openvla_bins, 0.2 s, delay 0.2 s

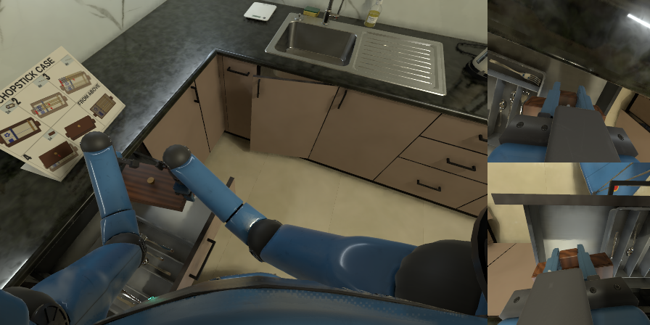R -183 109 802, -1 54 84, -21 82 -53, 34. L -474 56 833, -24 48 84, 21 -82 53, 34. Base. Head -6 57. Camera 1564, 0 -54 -84

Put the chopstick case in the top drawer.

129 143 144 130 133 139 0 134 131 152 128 134 140 64 128 128 128 128 128
